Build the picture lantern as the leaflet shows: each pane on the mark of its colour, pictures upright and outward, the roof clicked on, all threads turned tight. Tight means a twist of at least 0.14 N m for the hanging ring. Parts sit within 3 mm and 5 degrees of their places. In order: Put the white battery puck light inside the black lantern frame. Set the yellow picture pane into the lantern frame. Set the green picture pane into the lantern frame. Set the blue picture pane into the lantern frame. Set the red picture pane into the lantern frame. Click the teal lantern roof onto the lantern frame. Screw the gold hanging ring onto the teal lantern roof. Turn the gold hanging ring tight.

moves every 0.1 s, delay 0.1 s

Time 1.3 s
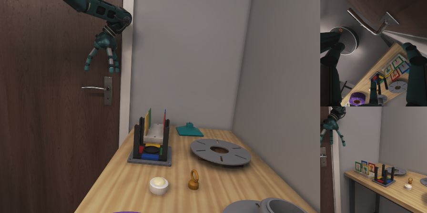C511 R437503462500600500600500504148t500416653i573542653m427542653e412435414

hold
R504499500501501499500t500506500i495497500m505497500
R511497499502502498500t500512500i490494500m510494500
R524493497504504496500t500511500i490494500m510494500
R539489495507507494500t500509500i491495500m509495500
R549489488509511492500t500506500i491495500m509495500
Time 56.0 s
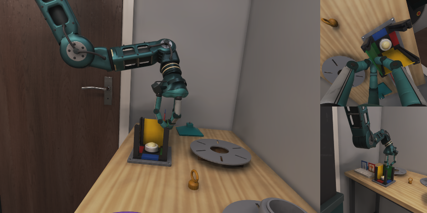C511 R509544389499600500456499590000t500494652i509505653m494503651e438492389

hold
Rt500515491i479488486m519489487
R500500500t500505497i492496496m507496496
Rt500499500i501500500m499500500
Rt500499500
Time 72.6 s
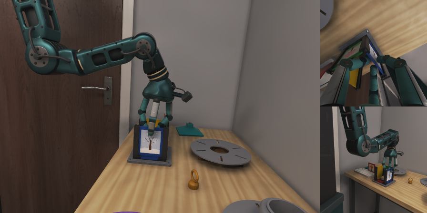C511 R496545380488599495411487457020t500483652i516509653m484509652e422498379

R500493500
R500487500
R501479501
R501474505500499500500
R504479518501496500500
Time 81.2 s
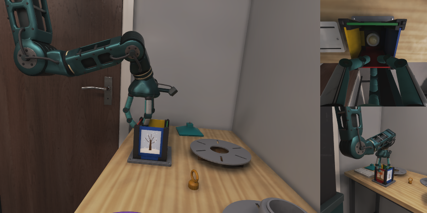C511 R486544390495600499444496417022t500481653i517510652m483510652e415499380

R500482501t500497500i502501500m498501500
R502465503t500491500i507504500m492504500
R506453507500501500500t500486500i512507500m488507500
R516450519500502500500
R525455532500503500500
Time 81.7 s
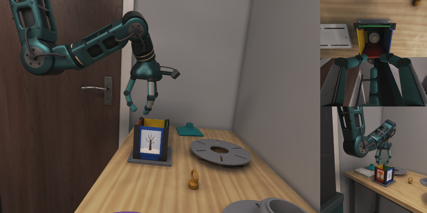C511 R489526394495600499443497418044t500469653i526515652m474515652e423498380

R534466544500503499500
R538478550500503499500
R540488553500504499500
R540493554500504498500
R541497554501504498500
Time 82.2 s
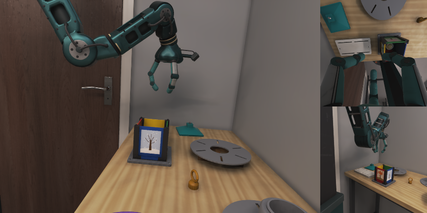C511 R508515416496600499438497422049t500467653i529517652m472516652e441491388

R541500553501504498500
R542501553501504498500
R541502552501504497500
R538503549
R534505544500502498500
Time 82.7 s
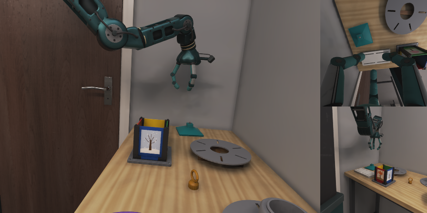C511 R532515445498600499433498426049t500467653i529517652m472516652e462472406

R525506532
R516508518501501498500
R507508507
R503504501
hold
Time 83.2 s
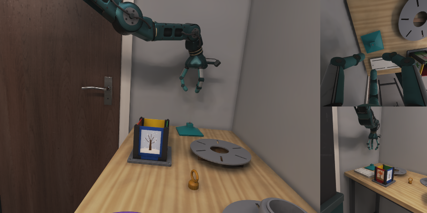C511 R540518455500600499432500427049t500467653i529517652m472516652e468460413

hold
hold
hold
R500501500
R500505500e500505500
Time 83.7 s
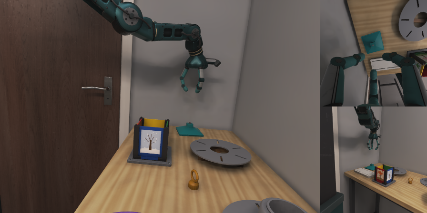C511 R540518455500600500431500427049t500467653i529517652m472516652e468460412

R499512500e500512500
R500519500e500518500
R500524500e501520500
R501525500e501520500
R500523500e500520500
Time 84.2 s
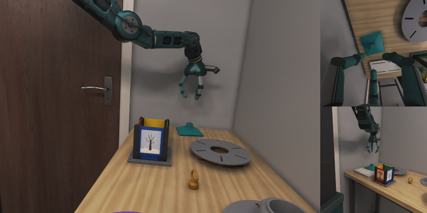C511 R540527455500600500432500427049t500467653i529517652m472516652e468467412

R500519500e500520500
R500519500e500520500
R500520500e501521500
R500521500e500521500
R500520500e500521500
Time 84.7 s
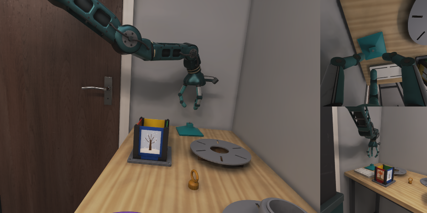C511 R540539455500600500432500427049t500467653i529517652m472516652e468480412

R500521500e500521500
R500521499e500521500
R500519499e500520500
R500518500e500520500
R500517500e500520500
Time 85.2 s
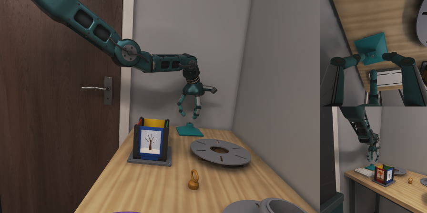C511 R540549455500600500432500427049t500467653i529517652m472516652e468488412

R500513500e500519500
R500506500e500511500
Re500504500
hold
hold
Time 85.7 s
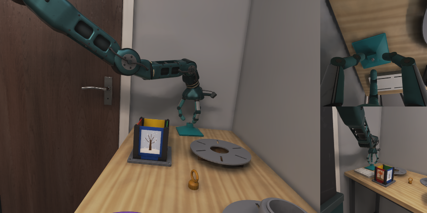C511 R540553455500600500431500427049t500467653i529517652m472516652e468495412

R498503501500499500500
R497507502500498501500
R498512502
R500514501500499500500t500503500i498499500m502499500
R500513500t500505500i496498500m504498500
R500510500t500505500
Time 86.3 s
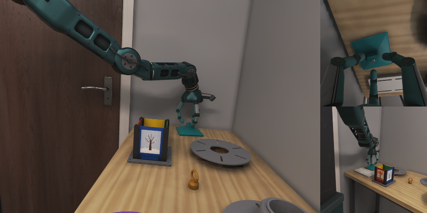C511 R539557455499600500433499426049t500468652i528516652m472516652e469495413

Rt500505500i496498500m504498500
Rt500505500i496498500m504498500
Rt500505500i496498500m504498500
Rt500505500i496498500m504498500
Rt500505500i496498500m504498500
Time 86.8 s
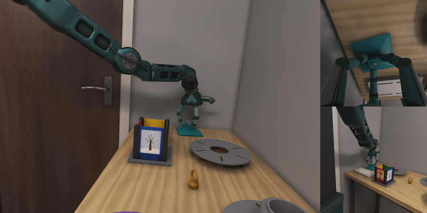C511 R539560455500600500433500426034t500476653i523513652m478513652e469495413

Rt500500499i499500500m504498500
Rt500499499m504498500
Rt500511495i487493494m511494495
Rt500522491i476486487m521488488
Rt500522491i475486486m521488487
Rt500520491
